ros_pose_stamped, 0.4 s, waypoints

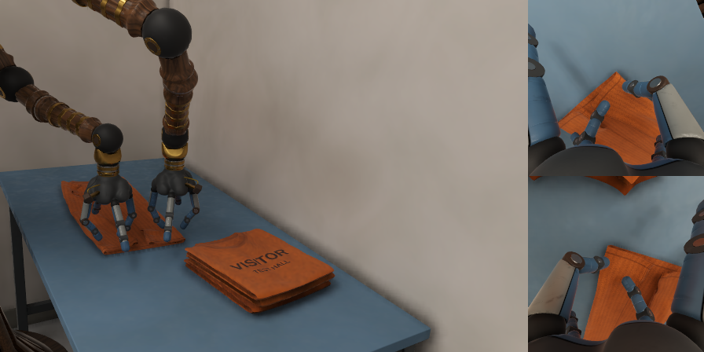R 363 -507 856, 0 0 -100, -53 85 0, 40, tips 0 -30 179, 146 0 158, 0 30 179, -146 0 158. L 189 -414 857, 0 -1 -100, -88 47 0, 40, tips 0 29 179, 146 0 157, 0 -30 179, -146 0 158. Base. Camera -816 -1441 1489, 84 45 -30, 49 -87 7
right_pose: {position: {x: 0.3630, y: -0.5066, z: 0.8561}, orientation: {x: -0.278, y: 0.960, z: -0.001, w: 0.002}}
right_gripper: {position: 0.0401}
right_thumb: {thumb_x: 0.0000, thumb_y: -0.0299, thumb_z: 0.1789}
right_index: {index_x: 0.1460, index_y: 0.0000, index_z: 0.1576}
right_middle: {middle_x: 0.0000, middle_y: 0.0298, middle_z: 0.1792}
right_ring: {ring_x: -0.1459, ring_y: 0.0000, ring_z: 0.1576}
left_pose: {position: {x: 0.1888, y: -0.4136, z: 0.8567}, orientation: {x: 0.514, y: -0.858, z: 0.002, w: 0.002}}
left_gripper: {position: 0.0402}
left_thumb: {thumb_x: 0.0000, thumb_y: 0.0294, thumb_z: 0.1789}
left_index: {index_x: 0.1458, index_y: 0.0000, index_z: 0.1574}
left_middle: {middle_x: 0.0005, middle_y: -0.0303, middle_z: 0.1789}
left_ring: {ring_x: -0.1458, ring_y: -0.0001, ring_z: 0.1575}
base: {forward: 0.0000, left: 0.0000, turn_left: 0.000}

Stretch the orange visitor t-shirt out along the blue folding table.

right_pose: {position: {x: 0.3611, y: -0.5134, z: 0.8411}, orientation: {x: -0.283, y: 0.959, z: 0.002, w: -0.001}}
right_gripper: {position: 0.0261}
right_thumb: {thumb_x: 0.0000, thumb_y: -0.0228, thumb_z: 0.1762}
right_index: {index_x: 0.1447, index_y: 0.0000, index_z: 0.1588}
right_middle: {middle_x: 0.0000, middle_y: 0.0195, middle_z: 0.1754}
right_ring: {ring_x: -0.1447, ring_y: 0.0000, ring_z: 0.1589}
left_pose: {position: {x: 0.1913, y: -0.4180, z: 0.8417}, orientation: {x: 0.514, y: -0.858, z: -0.003, w: 0.001}}
left_gripper: {position: 0.0250}
left_thumb: {thumb_x: 0.0000, thumb_y: 0.0214, thumb_z: 0.1761}
left_index: {index_x: 0.1446, index_y: 0.0000, index_z: 0.1586}
left_middle: {middle_x: 0.0004, middle_y: -0.0195, middle_z: 0.1750}
left_ring: {ring_x: -0.1446, ring_y: 0.0000, ring_z: 0.1588}
base: {forward: -0.0001, left: 0.0000, turn_left: 0.000}
